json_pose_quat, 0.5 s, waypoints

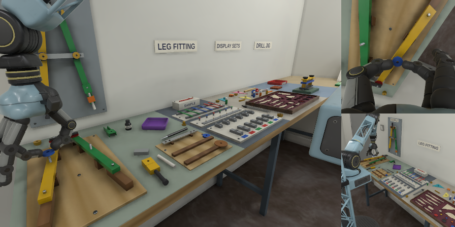R 651 507 69, -1 1 -100, -28 96 1, 20, tips 0 -24 158, 30 95 176, 0 19 160, -30 95 176. Camera 140 532 297, 71 -63 -33, -67 -74 -4
{"arm": {"position": [0.651, 0.507, 0.069], "rotation": [0.003, 0.140, -0.990, -0.003], "gripper": 0.020, "thumb": [0.000, -0.024, 0.158], "index": [0.030, 0.095, 0.176], "middle": [0.000, 0.019, 0.160], "ring": [-0.030, 0.095, 0.176]}}

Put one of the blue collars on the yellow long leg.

{"arm": {"position": [0.651, 0.507, 0.048], "rotation": [0.002, 0.141, -0.990, -0.004], "gripper": 0.005, "thumb": [0.000, -0.018, 0.156], "index": [0.030, 0.095, 0.177], "middle": [0.000, 0.011, 0.157], "ring": [-0.030, 0.094, 0.177]}}
